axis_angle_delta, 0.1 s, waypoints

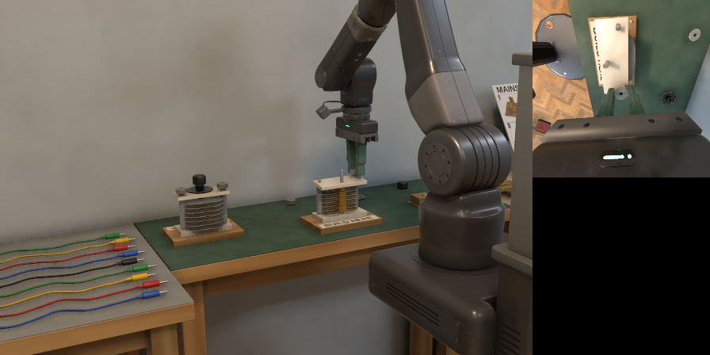R 486 -40 123, 0 0 -100, 100 5 0, 23. Base. Camera -826 749 494, 89 -38 -25, -40 -92 -3

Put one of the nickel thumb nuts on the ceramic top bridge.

position: -0.2 0.2 -0.1; rotation: 0.00 0.00 -1.00 52.9; gripper: 0.0
base: 0.1 0.0 0.0
